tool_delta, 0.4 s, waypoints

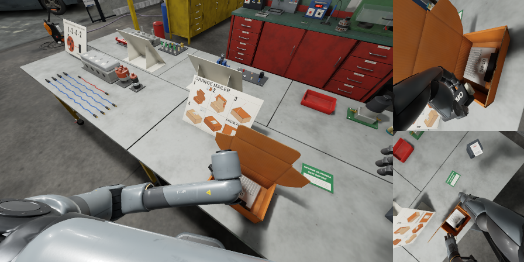R 356 237 198, -61 56 56, 54 81 -22, 28, tips 57 103 74, 33 143 96, 6 153 101, -22 144 97. L 94 583 257, -41 89 19, -84 -28 -46, 40, tips 17 -17 124, 26 -73 124, 6 -73 124, -14 -68 121. Base. Camera 765, 0 78 62, 100 0 0

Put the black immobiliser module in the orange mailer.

R500500500500500500499t500500500i500500500m500500500r500499501 L560396497510509445485t501484497i499509498m500505499r500502499 B500500500
